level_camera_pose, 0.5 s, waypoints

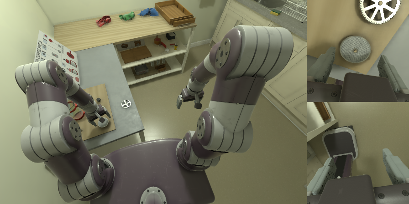R 187 589 350, 0 100 0, 98 0 22, 94. L -328 735 321, 1 100 0, 81 -1 58, 86. Base. Camera 795, 0 85 53, 100 0 0
R547647337500600500598500522094 L418684330501600500581499558086 B500500500

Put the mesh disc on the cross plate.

L417690329500600500580500559086
